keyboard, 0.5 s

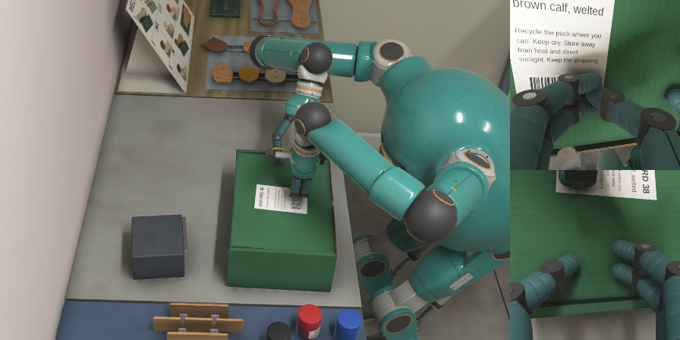R 142 1097 1275, -19 80 -57, -98 -21 3, 29, tips 0 -23 145, 12 23 147, -12 23 147. L 151 1104 1184, -3 98 21, 4 -21 98, 0, tips 0 1 143, 12 -2 144, -12 -2 144. Base. Camera 1231, 3 67 75, 100 -5 0

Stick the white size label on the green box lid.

R> z5 L> a11 f4 s17
